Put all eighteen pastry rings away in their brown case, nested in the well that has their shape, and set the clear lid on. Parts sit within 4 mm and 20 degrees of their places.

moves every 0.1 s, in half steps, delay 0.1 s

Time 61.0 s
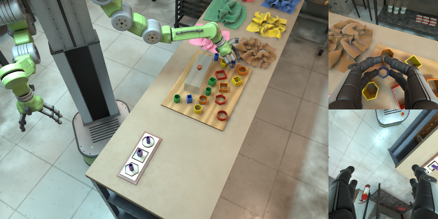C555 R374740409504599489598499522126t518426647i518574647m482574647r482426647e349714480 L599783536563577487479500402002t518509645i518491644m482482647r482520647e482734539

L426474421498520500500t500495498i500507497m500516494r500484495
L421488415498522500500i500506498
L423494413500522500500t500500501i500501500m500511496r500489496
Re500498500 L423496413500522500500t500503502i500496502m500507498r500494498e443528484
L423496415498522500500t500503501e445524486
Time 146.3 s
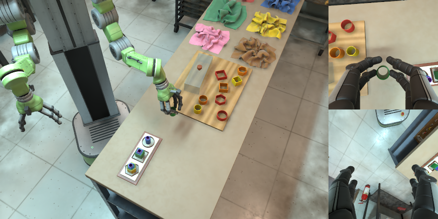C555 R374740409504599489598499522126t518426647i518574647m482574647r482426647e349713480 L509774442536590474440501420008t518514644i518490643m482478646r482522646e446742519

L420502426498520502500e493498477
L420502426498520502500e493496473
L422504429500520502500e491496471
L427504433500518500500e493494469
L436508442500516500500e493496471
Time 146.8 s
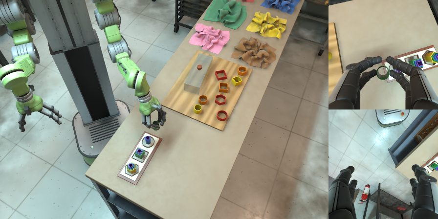C555 R374740409504599489598499522126t518426647i518574647m482574647r482426647e349713480 L489775423531590469427501431008t518514644i518490643m482478646r482522646e443741511

L452514458498512502500
L469518474498508502500
L485514490
L496506498
hold
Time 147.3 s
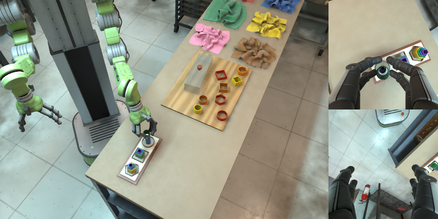C555 R374740409504599489598499522126t518426647i518574647m482574647r482426647e349713480 L482779416528590467423500436008t518514644i518490643m482478646r482522646e442741509

hold
hold
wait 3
L502500502
hold
hold
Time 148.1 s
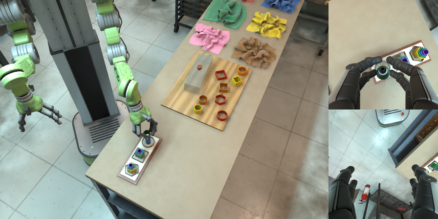C555 R374740409504599489598499522126t518426647i518574647m482574647r482426647e349713480 L482779416528590466423500436008t518514644i518490643m482478646r482522646e442741509

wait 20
L500506504
L500514504
L500520504500500498500
L500520502
L498522502
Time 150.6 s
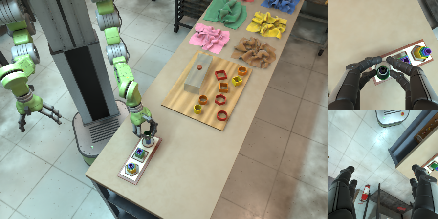C555 R374740409504599489598499522126t518426647i518574647m482574647r482426647e349713480 L482782416529590467423501436008t518514644i518490643m482478646r482522646e442742510

L500524502
L500528502
L500526502
L500526502
L500526502
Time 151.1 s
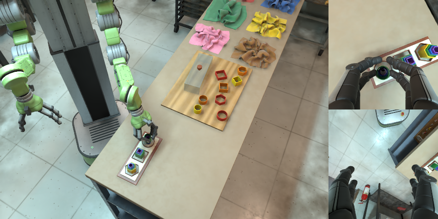C555 R374740409504599489598499522126t518426647i518574647m482574647r482426647e349713480 L482789416529590467423501436008t518514644i518490643m482478646r482522646e442743510

L500520502
L498510502
L498504502t500503501i500496502m500508498r500492498
Lt500509502i500488503m500500499r500500499
Lt500513502i500484503m500495500r500506500
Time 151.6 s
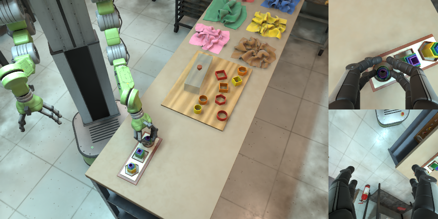C555 R374740409504599489598499522126t518426647i518574647m482574647r482426647e349713480 L482793416529590466423501436012t518516644i518488644m482478646r482522646e442743511

Li500486502m500494500r500506500
Lt500506501i500492501m500494501r500506501
Lm500497501r500502501
hold
Lm500501500
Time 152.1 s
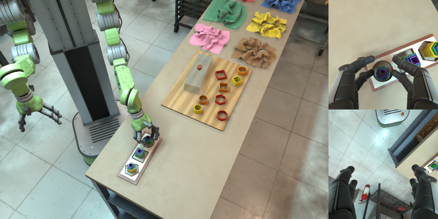C555 R374740409504599489598499522126t518426647i518574647m482574647r482426647e349713480 L482793416529590467423501436039t518528647i518473646m482472647r482528647e442743511

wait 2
L500472502
L500446502
L500432502
L500434502
L500434502
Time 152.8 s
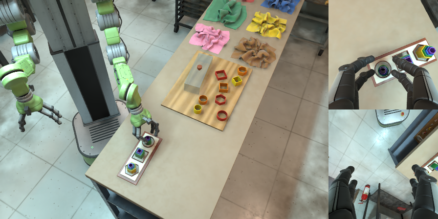C555 R374740409504599489598499522126t518426647i518574647m482574647r482426647e349713480 L482781416529590466423501436039t518528647i518473646m482472647r482528647e442741510

L500438502
L500460502
L500482500
hold
hold
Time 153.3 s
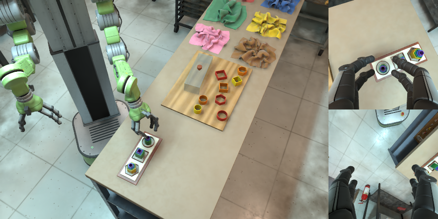C555 R374740409504599489598499522126t518426647i518574647m482574647r482426647e349713480 L482772416529590466423501436039t518528647i518473646m482472647r482528647e443739508

B500501500
B503509500
B508523501
B514537502
B516543502
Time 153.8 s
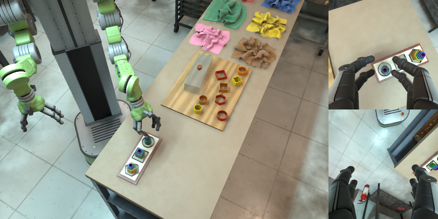C555 R380740409505599489598498522126t518426647i518574647m482574647r482426647e358713480 L489772416530589467423502436039t518528647i518473646m482472647r482528647e451739508

B515540502
B511529502
B505514501
hold
hold
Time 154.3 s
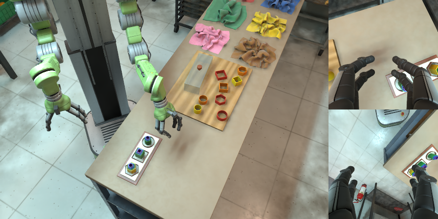C555 R399740409503599489597500522126t518426647i518574647m482574647r482426647e371713481 L507773417528590467424500435039t518528647i518472646m482472647r482528647e465739509

hold
hold
hold
hold
hold
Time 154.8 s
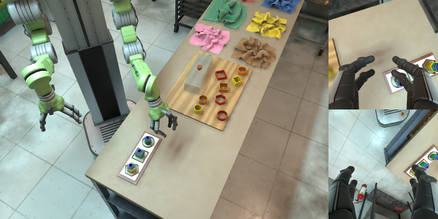C555 R396740409504599490597499522126t518426647i518574647m482574647r482426647e371713480 L505773417529590467424501435039t518528647i518472646m482472647r482528647e464739508

hold
hold
L495496506i500499500
L514500518500494500500t500504500i500496500m500497500r500503500
L538506535498486500500
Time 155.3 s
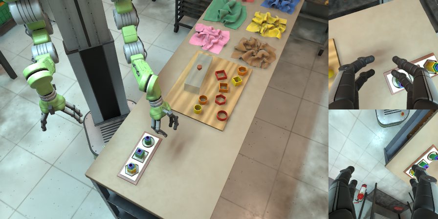C555 R395740409504599489597498522126t518426647i518574647m482574647r482426647e371713480 L505773419530590467424501434041t518529647i518471646m482472647r482528647e464739509

L562508555498478498500t500503500m500497500r500503500
L576510571498474498500
L582510580498472498500
L581512582498470498500
L581510582498470496500
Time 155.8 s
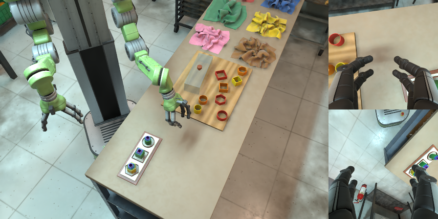C555 R396740409504599489597499522126t518426647i518574647m482574647r482426647e371713480 L524775436537589473441500419047t518532647i518469646m482469647r482531647e466741518

L583510582498468496500
L584510580498468496500
L583512582500470496500
L581512582500470496500
L581510582500470496500
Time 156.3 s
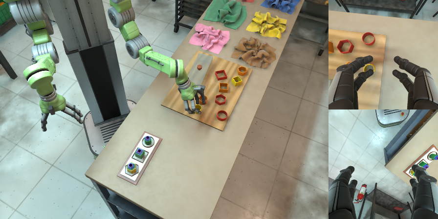C555 R396740409504599489597499522126t518426647i518574647m482574647r482426647e371713480 L546779457545588483465500406047t518532647i518469646m482469647r482531647e468742523

L582508580498470496500
L582510580498470496500
L582510580500468496500
L584510580500468496500
L582510580500470496500e539500496
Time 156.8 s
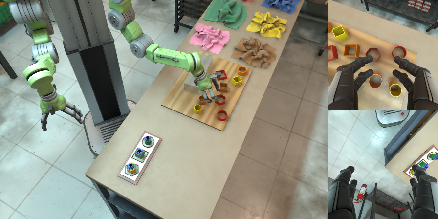C555 R396740409504599489597499522126t518426647i518574647m482574647r482426647e371713480 L568782478550586496492500400047t518532647i518469646m482469647r482531647e474742524

L580510579500470496500e541502497
L581508582500470496500
L582508580500470496500
L582508580500470496500
L580510577500470496500
